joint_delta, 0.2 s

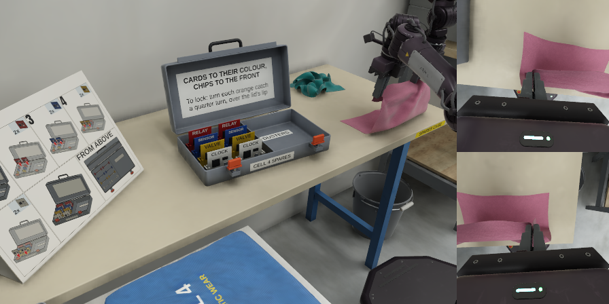R joints 83 28 -111 117 -69 -27 172, 360 -74 127, 17 2 -99, 9 -100 0, 3. L joints -19 8 -18 127 -21 -97 46, 344 119 127, 17 1 -99, 9 -100 0, 2. Torso joints 883. Base. Camera -406 1101 638, 73 -44 -53, -52 -86 0

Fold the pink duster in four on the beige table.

R493496496495500496500498 L499505496493501503505498 B500500500
